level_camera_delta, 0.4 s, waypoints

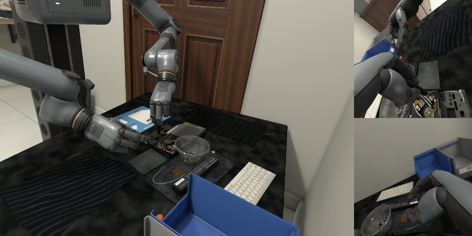R -83 317 511, 72 50 48, 56 -1 -83, 8, tips 17 29 123, 25 64 125, 6 44 75, -13 40 67. L -42 343 676, 5 100 -3, 17 2 99, 8, tips 16 -34 123, 24 -57 124, 6 -59 124, -14 -43 56. Base. Camera 960, 3 44 90, 100 -7 0

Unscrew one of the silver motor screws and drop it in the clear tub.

R500500500500500500501t500500500i500500500m500500500r500500500 L500502498500428498492t505465483i499518491m500520488r500500500 B500500500
